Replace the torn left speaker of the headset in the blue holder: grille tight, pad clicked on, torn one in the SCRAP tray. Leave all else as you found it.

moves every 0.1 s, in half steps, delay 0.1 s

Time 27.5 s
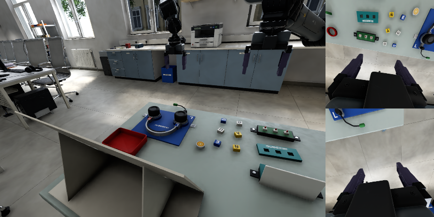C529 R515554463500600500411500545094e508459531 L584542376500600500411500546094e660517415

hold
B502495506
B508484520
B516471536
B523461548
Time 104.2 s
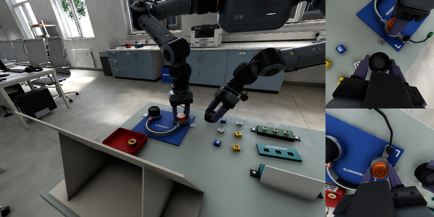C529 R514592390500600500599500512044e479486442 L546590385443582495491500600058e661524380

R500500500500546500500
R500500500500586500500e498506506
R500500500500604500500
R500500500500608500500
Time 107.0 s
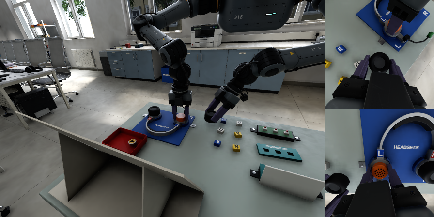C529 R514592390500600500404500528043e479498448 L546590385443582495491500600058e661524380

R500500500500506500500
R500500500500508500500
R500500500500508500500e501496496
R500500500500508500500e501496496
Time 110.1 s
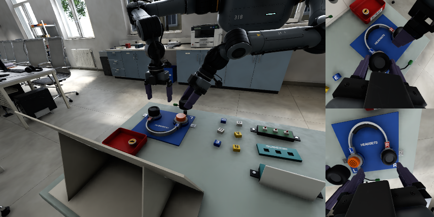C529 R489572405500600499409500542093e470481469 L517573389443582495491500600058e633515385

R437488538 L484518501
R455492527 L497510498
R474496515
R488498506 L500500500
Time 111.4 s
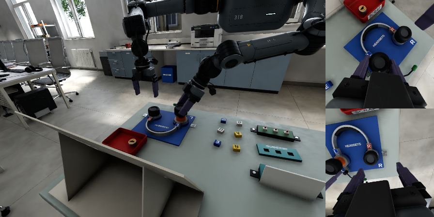C529 R475570412500600500409500542093e469478481 L513583390443582495491500600058e628516389

L500516500
L500516500
L500512500
L500506500
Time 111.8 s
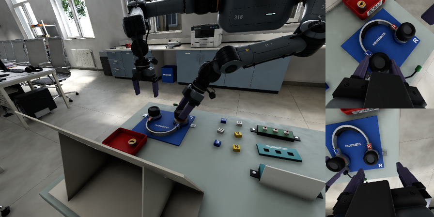C529 R475570412500600500409500542093e469478481 L513587390443582495491500600058e627518391

hold
hold
L500508500
L500516500
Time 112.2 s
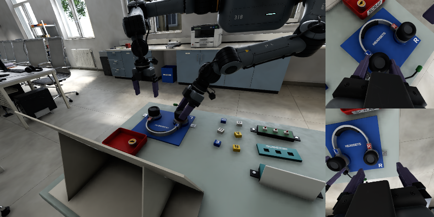C529 R475570412500600500409500542093e469478481 L513587390443582495491500600058e627518391

L502518501
L500518500
L501522498
L503528500
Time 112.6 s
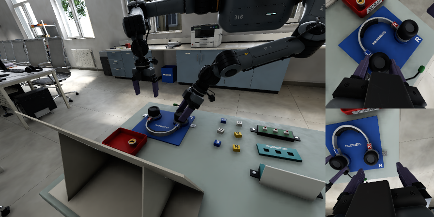C529 R475570412500600499409500542093e469478481 L513590390442582495491500600058e627519392

L503528500
hold
L504520501e493496502
L504512501
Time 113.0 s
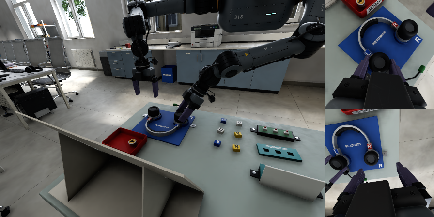C529 R475570412500600499409500542093e469478481 L513590390442581495491500600058e628520392

L503504500
L503496500
hold
L500496500
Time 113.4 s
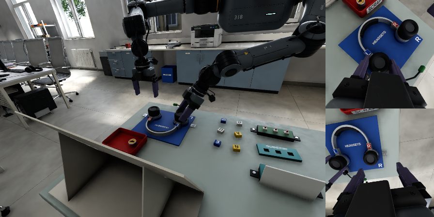C529 R475570412500600500409500542093e469478481 L513590390443582495491500600058e627519391

hold
hold
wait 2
L500502500
L500504500500500500522
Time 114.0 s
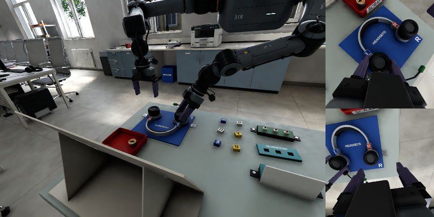C529 R475570412500600500409500542093e469478481 L513589390443582495491500600058e627518391

hold
hold
hold
hold
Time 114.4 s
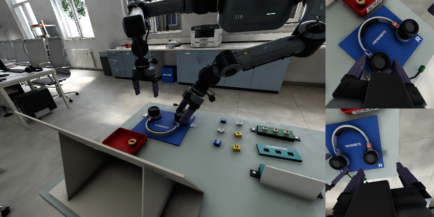C529 R475570412500600500409500542093e469478481 L513590390443582495491500600080e627518392

hold
L503498500
L510486500
L522468501500500500514
L538446503
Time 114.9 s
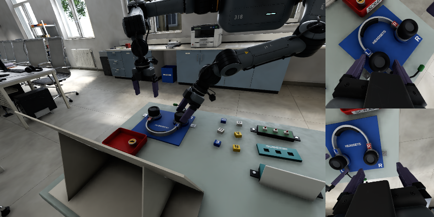C529 R475570412500600500409500542093e469478481 L514589390443582495491500600080e628518391

L550432503
L552426504
L549428504e539484467
L538444503
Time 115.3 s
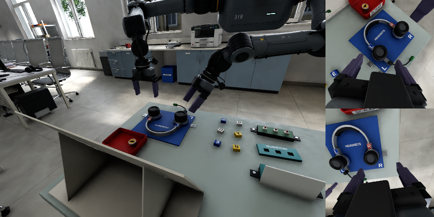C529 R475570412500600499409500542093e469478481 L524574391443582494491500600094e638517383

L526464502
L512482501
hold
hold
